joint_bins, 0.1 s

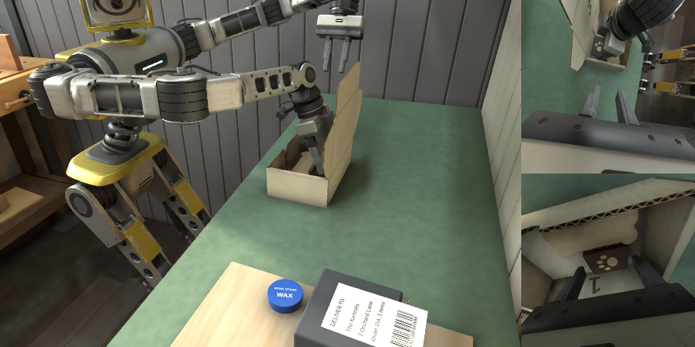R joints 94 0 -98 70 -104 77 -107, 541 60 35, 36 0 -93, 0 100 0, 84. L joints 106 47 -86 76 -61 94 -55, 503 218 211, 0 -42 -91, -100 0 0, 29. Torso joints 352. Base. Camera 751 -729 492, -38 77 -52, 91 42 -4

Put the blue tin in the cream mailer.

137 134 133 144 133 137 135 194 128 128 128 128 128 128 128 67 128 128 128 128
